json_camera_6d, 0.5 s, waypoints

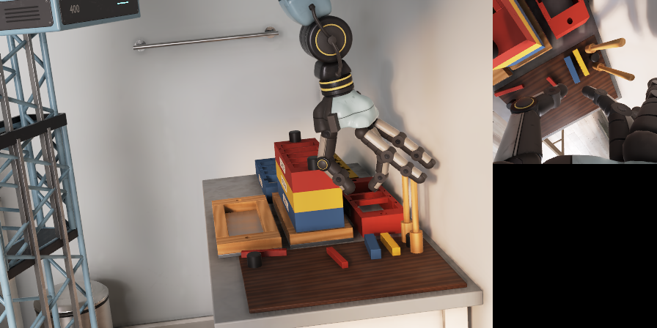R 213 33 1410, 27 93 27, 87 -11 -48, 26, tips 0 -26 176, 30 125 157, 0 24 178, -30 121 160. Base. Camera 537, -9 -97 -24
{"arm": {"position": [0.213, 0.033, 1.410], "rotation": [0.416, -0.364, 0.833, 0.870, -0.108, -0.482], "gripper": 0.026, "thumb": [0.000, -0.026, 0.176], "index": [0.030, 0.125, 0.157], "middle": [0.000, 0.024, 0.178], "ring": [-0.030, 0.121, 0.160]}, "base": [0.000, 0.000, 0.000]}

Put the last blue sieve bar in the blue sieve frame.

{"arm": {"position": [0.232, 0.101, 1.431], "rotation": [0.006, -0.378, 0.926, 0.966, -0.237, -0.102], "gripper": 0.026, "thumb": [0.000, -0.026, 0.176], "index": [0.030, 0.125, 0.157], "middle": [0.000, 0.023, 0.178], "ring": [-0.030, 0.125, 0.156]}, "base": [0.000, 0.000, -0.001]}
